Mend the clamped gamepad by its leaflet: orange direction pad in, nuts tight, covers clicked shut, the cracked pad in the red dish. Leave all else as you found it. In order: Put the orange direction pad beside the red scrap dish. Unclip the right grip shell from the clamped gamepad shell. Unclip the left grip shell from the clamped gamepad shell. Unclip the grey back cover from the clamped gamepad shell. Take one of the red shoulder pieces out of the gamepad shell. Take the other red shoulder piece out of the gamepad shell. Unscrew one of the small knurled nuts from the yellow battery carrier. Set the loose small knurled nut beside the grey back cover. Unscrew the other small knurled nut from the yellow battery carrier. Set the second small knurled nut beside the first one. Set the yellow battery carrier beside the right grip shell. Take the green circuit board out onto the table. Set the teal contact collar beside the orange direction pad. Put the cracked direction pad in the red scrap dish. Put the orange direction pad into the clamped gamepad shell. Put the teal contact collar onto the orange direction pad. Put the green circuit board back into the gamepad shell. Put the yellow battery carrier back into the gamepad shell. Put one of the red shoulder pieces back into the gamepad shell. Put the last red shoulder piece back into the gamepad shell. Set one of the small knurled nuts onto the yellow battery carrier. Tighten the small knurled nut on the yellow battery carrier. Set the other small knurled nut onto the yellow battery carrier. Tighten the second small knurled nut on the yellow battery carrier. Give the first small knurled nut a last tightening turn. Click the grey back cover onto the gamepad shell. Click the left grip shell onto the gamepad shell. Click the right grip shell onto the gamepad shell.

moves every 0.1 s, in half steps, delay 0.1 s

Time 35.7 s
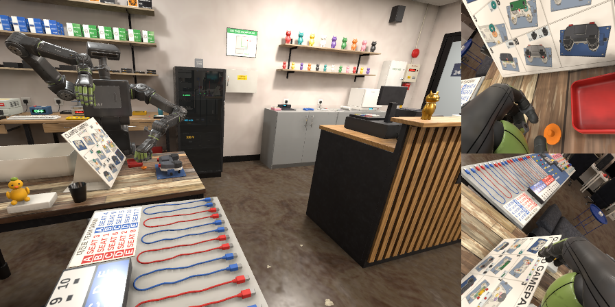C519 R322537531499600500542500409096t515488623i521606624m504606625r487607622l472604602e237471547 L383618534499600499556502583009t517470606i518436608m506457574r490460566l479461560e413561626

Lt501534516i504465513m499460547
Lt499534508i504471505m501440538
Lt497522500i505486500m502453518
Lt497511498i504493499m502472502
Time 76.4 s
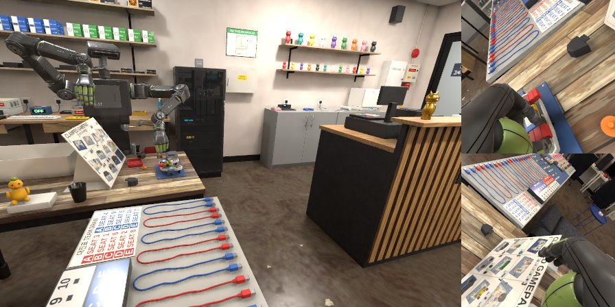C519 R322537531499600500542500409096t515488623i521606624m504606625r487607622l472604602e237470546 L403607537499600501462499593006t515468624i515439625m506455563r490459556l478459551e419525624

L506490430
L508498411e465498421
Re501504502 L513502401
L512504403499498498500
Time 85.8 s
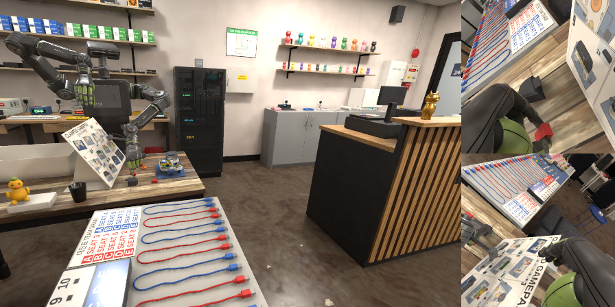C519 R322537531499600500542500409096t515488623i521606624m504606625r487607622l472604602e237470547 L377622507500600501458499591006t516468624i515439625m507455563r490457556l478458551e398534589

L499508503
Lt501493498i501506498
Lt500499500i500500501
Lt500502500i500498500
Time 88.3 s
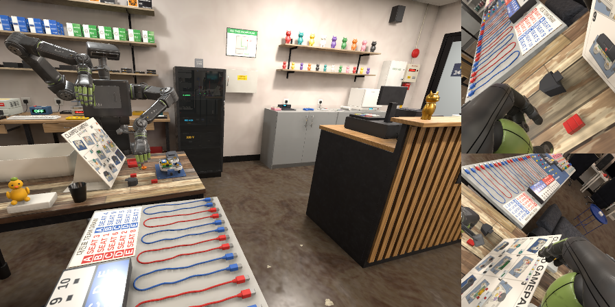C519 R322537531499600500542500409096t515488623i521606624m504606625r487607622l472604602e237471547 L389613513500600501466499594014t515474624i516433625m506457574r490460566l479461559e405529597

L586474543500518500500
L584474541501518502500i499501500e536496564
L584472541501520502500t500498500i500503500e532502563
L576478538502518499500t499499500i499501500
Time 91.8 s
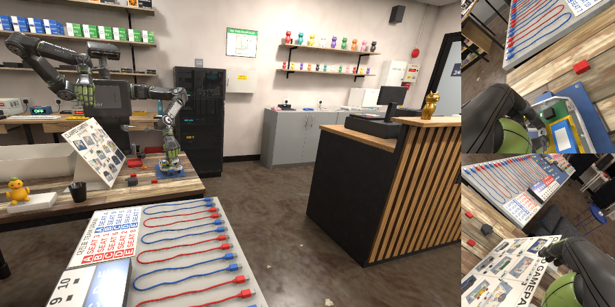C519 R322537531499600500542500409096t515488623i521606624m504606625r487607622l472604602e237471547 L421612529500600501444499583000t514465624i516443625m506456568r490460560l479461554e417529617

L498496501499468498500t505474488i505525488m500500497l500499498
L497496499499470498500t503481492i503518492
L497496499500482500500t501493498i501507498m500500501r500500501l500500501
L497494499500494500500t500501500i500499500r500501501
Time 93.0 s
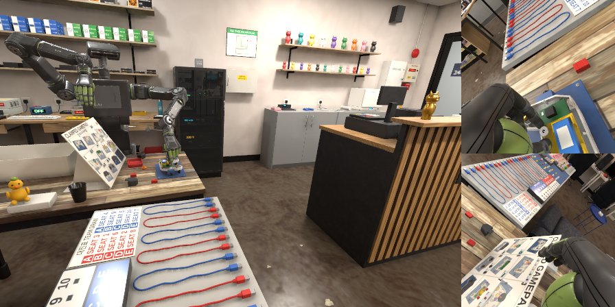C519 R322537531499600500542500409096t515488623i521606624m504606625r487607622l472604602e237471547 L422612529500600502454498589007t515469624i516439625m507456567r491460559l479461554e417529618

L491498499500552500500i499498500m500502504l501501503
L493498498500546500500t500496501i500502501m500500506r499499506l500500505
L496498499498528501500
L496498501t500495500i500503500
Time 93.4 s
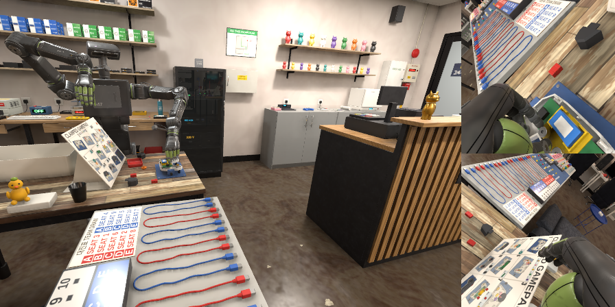C519 R322537531499600500542501409096t515488623i521606624m504606625r487607622l472604602e237471546 L422611528500600501488499599006t515469625i516439625m507457572r490460564l479461558e418528619

Lt500493498i501506498r500500501
L496500501500498500500t502483494i503517494m500500498r500500498l501500498
L496498501500486500500t502480492i503520492m500500497r500500497
L496498501500474500500t503480492i504521491m500500497r500500497l501500497e499498498
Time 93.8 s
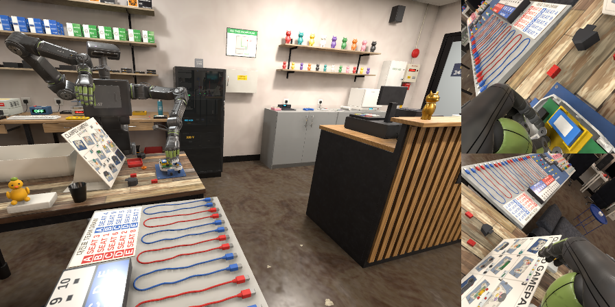C519 R322537531499600500542500409096t515488623i521606624m504606625r487607622l472604602e237471546 L422612529499600501488499599002t515465624i516441625m507456573r490460565l479461559e418529620

L496498501499468498500t504475489i505526488m500500497r500500497l501500497
L496496501499466498500t506471487i506529486m500500497r500500497
L494496500500466500500t506468484i505534482m500500497r500500497l501500498
L494496500500468500500t508466482i507535480m500500497r500500497l500500498
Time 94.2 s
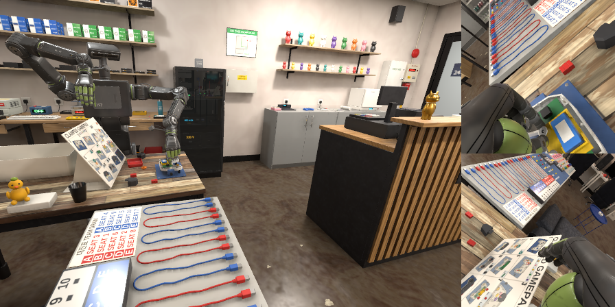C519 R322537531499600500542500409096t515488623i521606624m504606625r487607622l472604602e237472547 L422612529500600501465499594000t512463623i516442625m507456569r490460561l479461556e418528619

L496496499499468498500t509467483i507533482m500500497l500500498
L494496500499468498500t509474489i505525488m500500497r500499497l500500498
L494496500500468500500t510477491i504521491m500500497l500499498
L494496500500468500500t511480492i503519492m500500497r500499498l500499498
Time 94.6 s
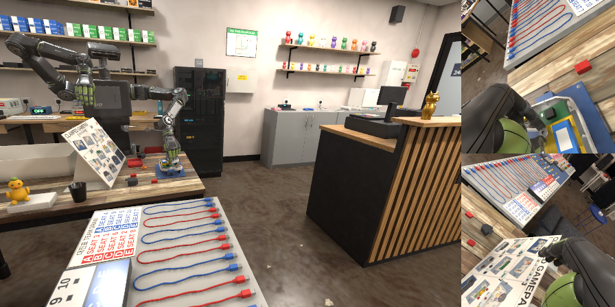C519 R322537531499600500542500409096t515488623i521606624m504606625r487607622l472604602e236472547 L422612529500600500444500583000t510463623i516444625m507456566r490460558l479461553e417530618

L494496500500468500500t511481493i503516493m500499498r500499498
L493496498500470500500t507487496i502511496r500499499e489500474
L495496497500482500500t501496499i501504499m500500501r500500501
Lt498501500i500499500l500500501
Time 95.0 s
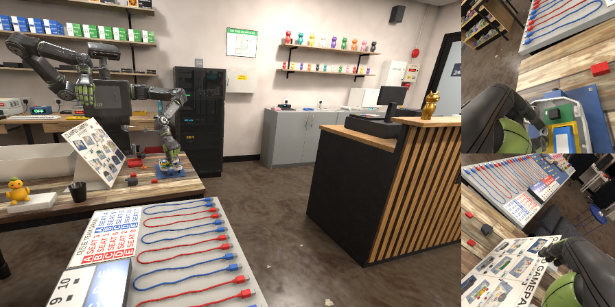C519 R322537531499600500542500409096t515488623i521606624m504606625r487607622l472604602e237471547 L422612529500600501427499568000t512464624i516443625m507455563r490459556l478460552e416530615

Lt499502500i500497500
L496496499t500503499i500497499
hold
Li499498500
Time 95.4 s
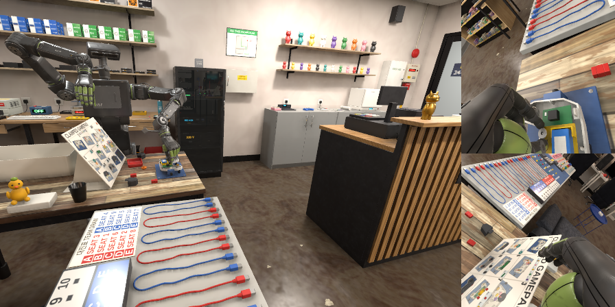C519 R322537531499600500542501409096t515488623i521606624m504606625r487607622l472604602e237471547 L421612529500600501426499567005t510468623i516440625m507456565r490459558l478460553e415530614

Li499500500
L499496503500508500500t504502501i499497501m499501505r500501504l500501504
L504498505502544499500
L506498506503576501500m500500505e515486533
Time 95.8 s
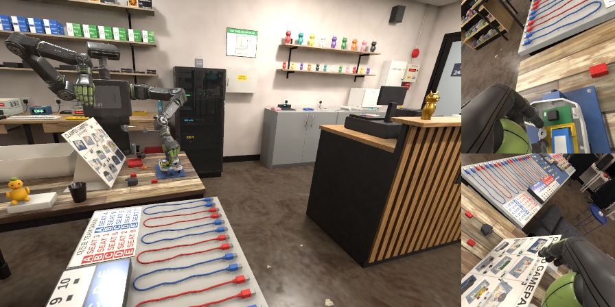C519 R322537531499600500542500409096t515488623i521606624m504606625r487607622l472604602e237471547 L421612529499600501431499572008t512469623i515437625m506457567r490460560l478460554e416530614

Re501500497 L504498505501574502500t502500501m500500502r500500502l501500502e509480520
L498498501498558501500m500500502r500500502l501500502
L493498498500552500500m500500502r500500502
L493498498500544500500t500495500i501505500m500500504r500500503l500500502
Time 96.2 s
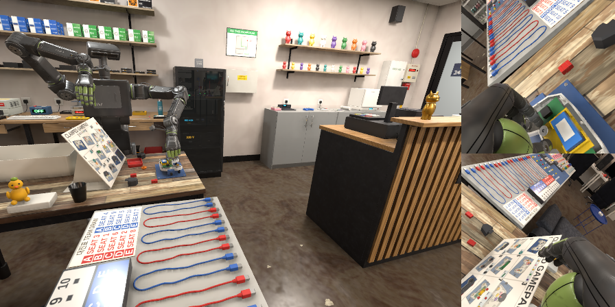C519 R322537531499600500542500409096t515488623i521606624m504606625r487607622l472604602e237471546 L422612529499600501474499597009t515470624i515436625m506457570r490460563l479461558e418527619

L495498497500526500500t500495500
Lt500495500i501505500
Lt500493498i501506498
Lt502478491i504520491m500500498r500499498l501500498
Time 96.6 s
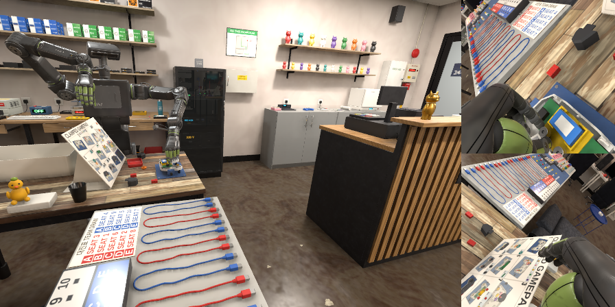C519 R322537531499600500542500409096t515488623i521606624m504606625r487607622l472604602e237471546 L422611528500600501490499599004t515467625i516440626m506457574r490460566l478461559e418528619

Lt504468485i506530485m500500497r500500497
L494498502500496500500t503474489i504526488m500500497l501500497
L492498503500484500500t506469485i505531483m500500497r500500497e502498499
L496498501499474498500t508466482i507534480m500500497r500500497l500500498e502502499
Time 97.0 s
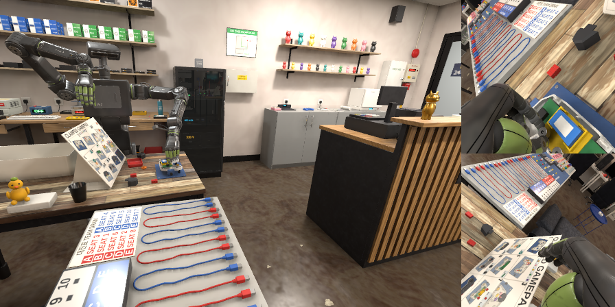C519 R322537531499600500542500409096t515488623i521606624m504606625r487607622l472604602e237471546 L421612528499600501487499599000t512464624i516441625m507457571r490460563l479461557e418528619

L496498501499468498500m500500497l500500498
L496496501500466500500t509468484i506532483m500500497r500500497l500499498
L498496501500468500500t510473487i505527486m500500497l500499498
L498496501500468500500t510478491i504523490m500500497r500499497l500499498
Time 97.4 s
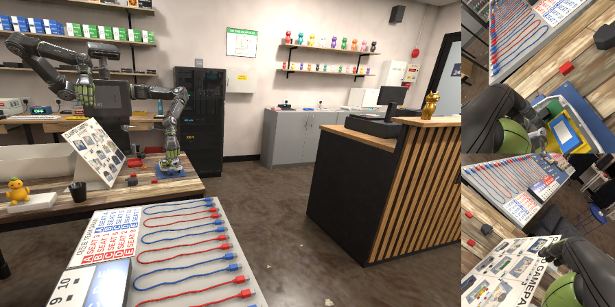C519 R322537531499600500542500409096t515488623i521606624m504606625r487607622l472604602e237471547 L421612529500600501464499593000t511463623i517442625m507457567r491460559l479460554e418529619

L498496501500466500500t509486495i501515494m500500497l500499498
L497496499499466498500t507489496i501510496m500500497r499499498l500499498
L496496499499468498500t505487496i502512496m500499498e492498477
L496496499500468500500t505482494i503516494r499499499l500499499
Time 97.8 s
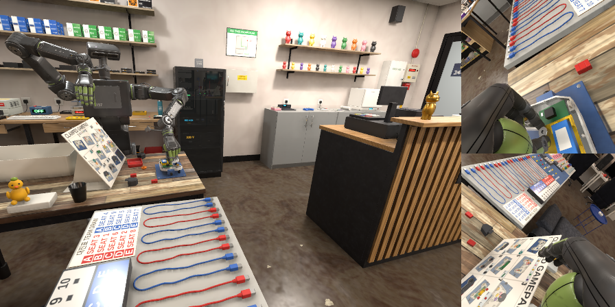C519 R322537531499600500542500409096t515488623i521606624m504606625r487607622l472604602e237471547 L422612529500600501443500582002t515465624i516442625m507457564r490459557l478459552e417530618

L495496497500468500500t505474489i504524489m500499499r500498499
L496496499500472500500t504481493i503517493r500499500
L495494497500484500500t501496499i500504499m500501500r500501500l500501500
Lt501502500i499498500
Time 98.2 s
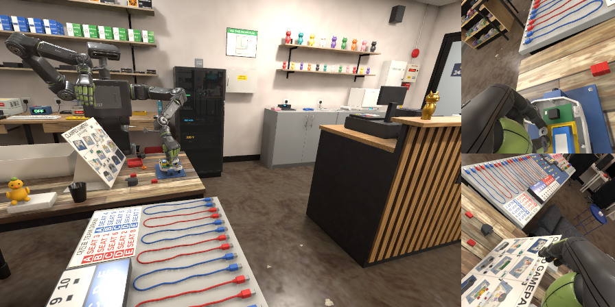C519 R322537531499600500542500409096t515488623i521606624m504606625r487607622l472604602e237471547 L421612529500600501426499568002t515465624i517442625m507455563r490458556l478458551e416530614

Lt501503500i499497500
hold
L498496501
hold
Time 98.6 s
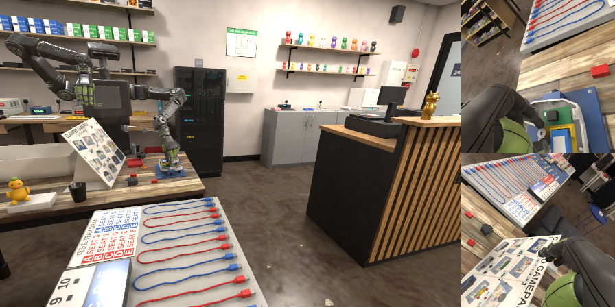C519 R322537531499600500542500409096t515488623i521606624m504606625r487607622l472604602e237471547 L421611528500600501426499567006t515468624i516439625m507457563r490459556l478459551e415530613

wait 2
L504498505500536500500t500501500i500499500
L508500510501572502500
Re502500499 L507500508501574502500t500501500e512482528
L503498503500558500500t500502500i500499500m500500502r500500502l501500501e502482506
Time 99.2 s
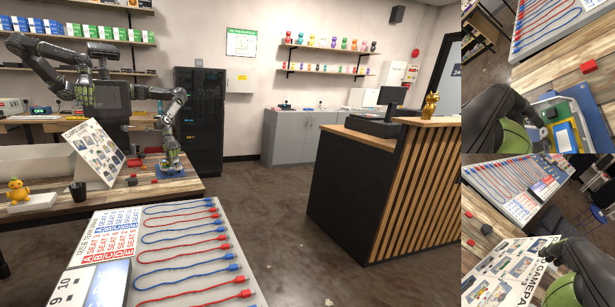C519 R322537531499600500542500409096t515488623i521606624m504606625r487607622l472604602e237471547 L422612529499600502446498584007t515469624i516438625m507457563r490459556l478459551e417530618

L499498498500550500500
L499498496500548500500t499499501m499500510r500501510l501502508
L497496497500548500500t500493499i500505499r500501508e503532508
L493498498500550500500t501481494i502517494m500499505r500500504l500501504e503552514
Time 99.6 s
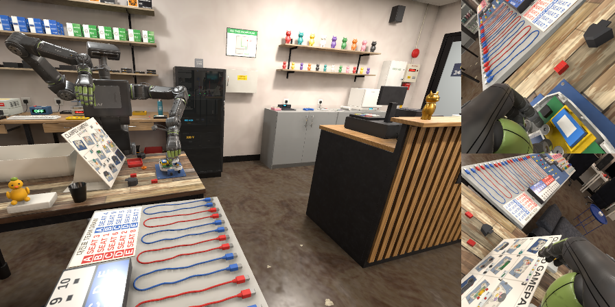C519 R322537531499600500542500409096t515488623i521606624m504606625r487607622l472604602e237471547 L423612529500600501483499599009t515471624i516437625m507457566r490460560l479460554e418528619

L492498501500552500500t504471488i505528488m500499498r500499497l500499498e499560509
L492496501498548501500t500502501i499497501m500500502r500500501l500500501e495554504
L489496499498530501500t503490497i502510496m500500501r500500501l501500501e495532497
L486498503502504499500t505480491i504523489m500500499r500499499l501500499
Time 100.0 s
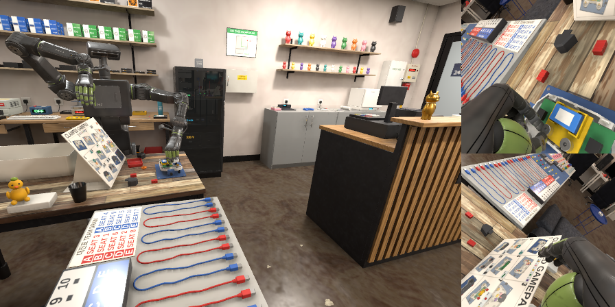C519 R323537531499600500542500409096t515488623i521606624m504606625r487607622l472604602e237471547 L423611528500600501518500598000t513460622i516443624m506456571r490460563l478460557e418539621

L489498504502476499500t506474488i505526487m500500497r500500497
L489498504502458499500t506479491i504524489m500500497r500500497e504466505
L488500508502450499500t506487494i503519491m500500497r500500497l500500498
L489500512500446500500t504500501i501512496m500500497l500500498e503480503
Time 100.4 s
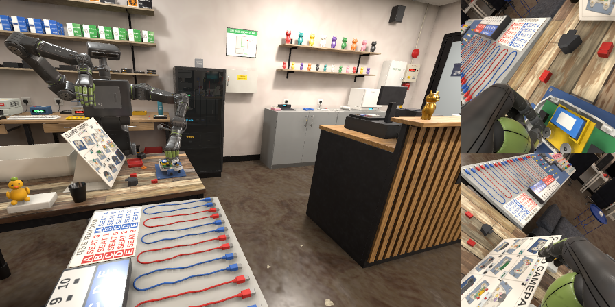C519 R322537531499600500542501409096t515488623i521606624m504606625r487607622l472604602e236471547 L423611527500600501506499600000t512448617i517446623m506456570r490460562l479460556e418536622

L491500511500442500500t504505503i501507498m500500497r500500497l500499498e501508504
L491500510500440500500t505508505i501504499m500500497r500499497l500499498e499528503
L490500508500438500500t504511505i500502499m500500497l500499498e494540496
L489500506500422500500t504512505i500501500m500499498e487546481
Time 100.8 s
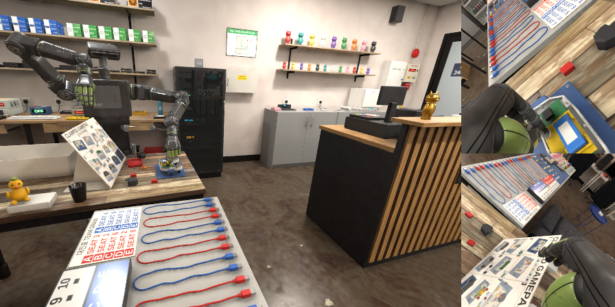C519 R322537531499600500542500409096t515488623i521606624m504606625r487607622l472604602e237471547 L423611528499600501464499593000t512448618i516445624m506456566r490459559l479460553e419536623

L489500504499410498500t503512505i500501500r500499500e480542465
L489502504499438498500t503514505i500499500m500500502r500500501l500500501e483526470
L490502501499482498500t502517505i499495501m500499504r500502503l501501504e494506487
L494504500500536500500t503519505i499492501m500501505r500500505l501503504e508494516
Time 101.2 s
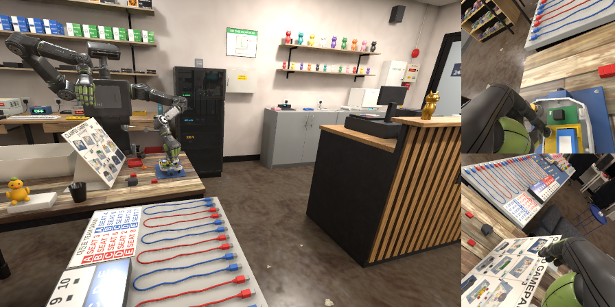C519 R322537531499600500542500409096t515488623i521606624m504606625r487607622l472604602e237471547 L423611530499600501421499562000t512451620i516443625m506455565r490458558l478459552e416544619

L496504501503578501500t503518504m500501508r500501504l500501505
L500504500502586499500t505515503m500502505r500500503l500500504e513480527
L501496497499574498500t502507501m500501504r500500502
L499498498500566500500t501502501i500502500m500500501r500500502
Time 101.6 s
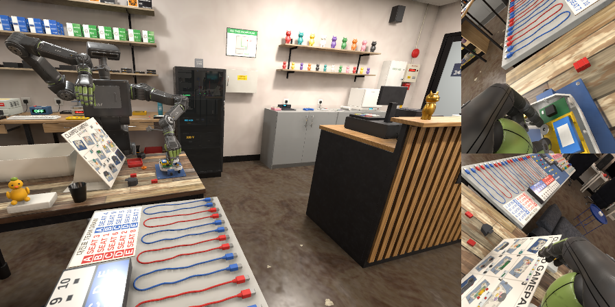C519 R322537531499600500542500409096t515488623i521606624m504606625r487607622l472604602e237471547 L422612530499600502454498589009t515470624i515436626m507457573r490460563l479461558e418541623

L497498497500564500500r500500502l500500501
L495498497500564500500t499499500
L493498498500564500500t498498500
L493498498498552501500t498495499i500503499
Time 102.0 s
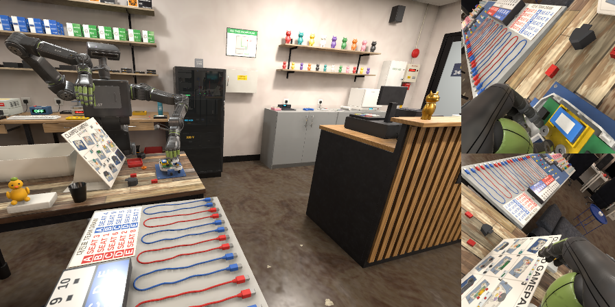C519 R322537531499600500542500409096t515488623i521606624m504606625r487607622l472604602e237471547 L422611529500600502500498600010t517472625i515438626m507457574r490460565l478461560e418541624

L491496499t500486496i502512496m500500499r500500499l501500498
L492496501499496498500t502477492i504521492m500500497r500500497
L495496504499466498500t503476491i505524490l501500497
L495496504500446500500t503478492m500500497r500500497e506486513
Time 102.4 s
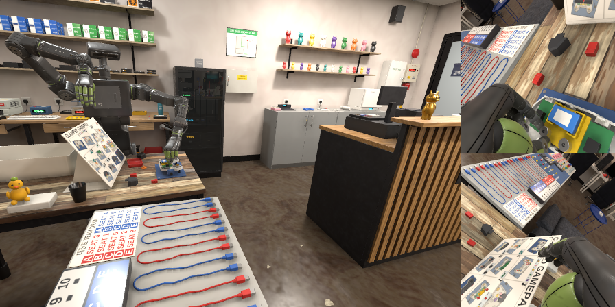C519 R322537531499600500542501409096t515488623i521606624m504606625r487607622l472604602e237471547 L422612528500600501519499598002t514465623i516441625m507457573r490460564l479461558e417543622

L491496505500438500500t505482493i504522490m500500497r500500497l500500497e503500516
L491496505500434500500t507487495i503517493m500500497e498524507
L491496503498430501500t507493498i502512496m500500497r499500497l500500498e492542503
L490494501497424499500t508498500i500507498m500500497r499500497l500499498e486546490
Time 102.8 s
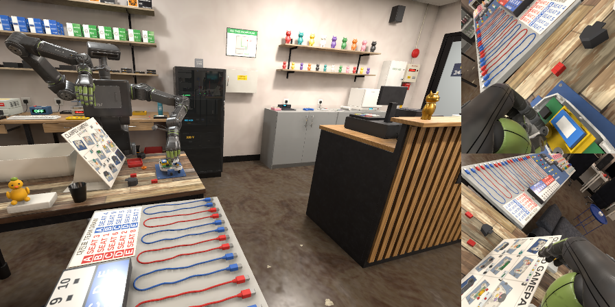C519 R322537531499600500542500409096t515488623i521606624m504606625r487607622l472604602e237471547 L423612529499600502476498597000t511461622i517442625m507457569r491460561l479461555e418544625

L491494503499410498500t508500500i501505498m500500497l500499498
L492494503499412498500t503500500i500502499m500500499
L494496500497448499500t498499500i500501500m500500501r500500501l500501501
L497496499499496498500t496499499i500499500m500500502
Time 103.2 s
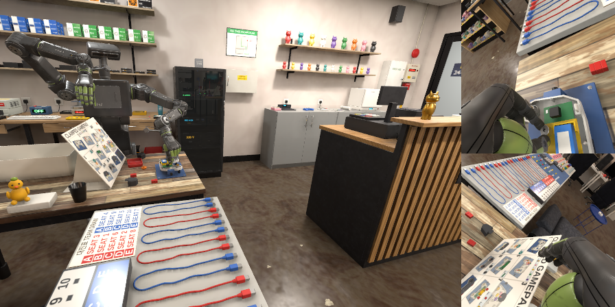C519 R322537531499600500542500409096t515488623i521606624m504606625r487607622l472604602e236471547 L422612530499600501425498566000t515464623i516441625m507457566r490460558l478460553e415551621

L500496500500550500500t498501499i500497500
L502498499500584500500t499502499i500496499
L504498499500586500500i500498500e515474526
L501496497500576500500
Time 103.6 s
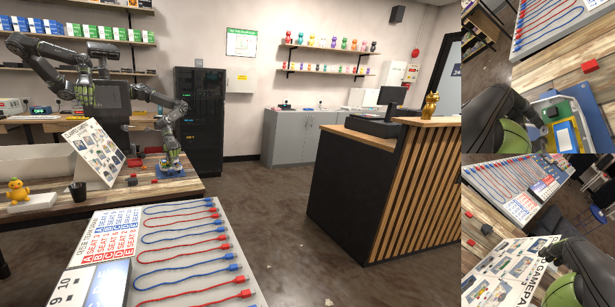C519 R322537531499600500542500409096t515488623i521606624m504606625r487607622l472604602e237471547 L422612530499600501445498584003t512465623i516438625m507457568r490460559l478461554e416550625

L501494496500570500500t504501501m499500507r500500507l501500505
L497496497499570498500t504491498i501510497m499500505r500499505l501500504
L493496498499570498500t503500501i500503499m500500505r500499505l501500504
L491498499500558500500t503489497i502513496m500499500r500499500l501500500
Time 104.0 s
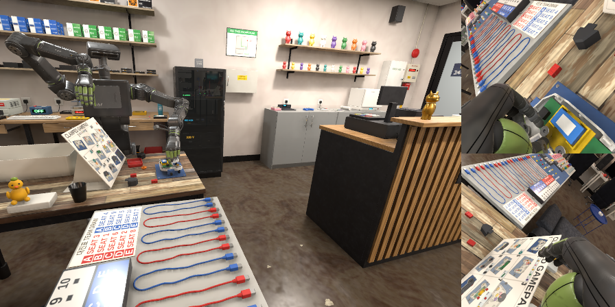C519 R322537531499600500542500409096t515488623i521606624m504606625r487607622l472604602e237471547 L423612529500600502497498600003t514466623i516439625m506457572r490460564l479461558e417547625

L491496499499532503500t504475489i505525488m500500497r500500497l500500498
L492496501500500500500t506461478i508536478
L492496503500466500500t506464481i507532481m500500497r500500497l501500497
L493496504500442500500t508467483i506530483m500500497r500500497l501499498
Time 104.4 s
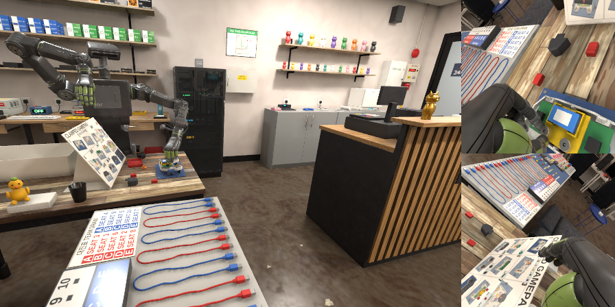C519 R322537531499600500542501409096t515488623i521606624m504606625r487607622l472604602e237471547 L422612528500600501520499598000t512463622i516444623m506456571r490460562l479461557e416549623

L492496507500434500500t510476489i505525487m500500497l501499498e503504516
L491498511499428498500t504520508i498491503m500499503r500500503l500500502e494534515
L496496512499422498500i497489504e484552503
L498500513500412500500i498492503e478552484
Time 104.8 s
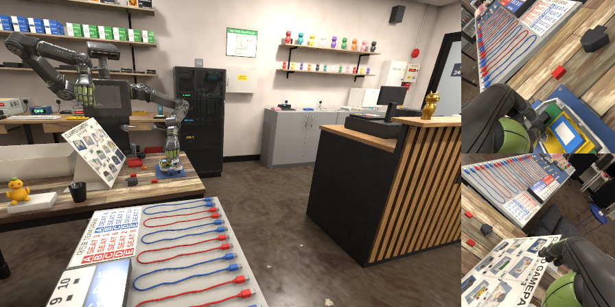C519 R322537531499600500542501409096t515488623i521606624m504606625r487607622l472604602e236471547 L421611527499600501475499597000t510447616i517447623m506456569r490460560l479460555e417550626

L499504511502400499500t505522508i499497501m500500502r500500502l500500502
L498508507501422497500t503526506i500497499r500500502l500500502
L497508505t502530506m500501501r500500502
L496510506502518499500t502532506m500501501
